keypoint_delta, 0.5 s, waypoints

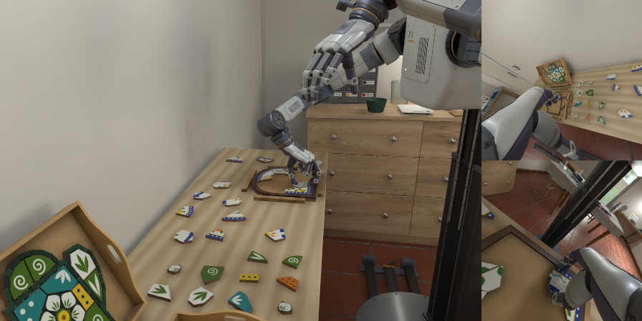R 193 505 1230, -1 100 0, 98 1 -20, 47, tips 15 17 124, 23 78 125, 7 80 125, -10 42 57, -21 41 52. L 178 135 792, 0 100 0, 91 0 42, 96, tips 15 12 123, 21 -106 124, 4 -106 125, -13 -107 122, -28 -104 102. Base. Camera 1338, -1 33 94, 100 3 0

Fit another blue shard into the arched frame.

R500499500493500501507500499t501494500i500503500m500501500r500498508l500499506 L500500500
